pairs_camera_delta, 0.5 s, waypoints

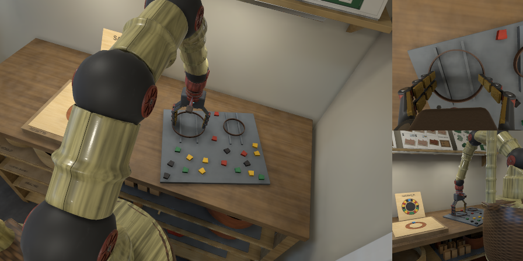R -28 -30 1139, -11 63 77, 98 19 -1, 114. Base. Camera 1768, 11 -63 -76

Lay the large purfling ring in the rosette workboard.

position x=-20 y=-29 z=-33 rotation rx=+0.2 ry=+0.4 rz=+0.3 grip=+1
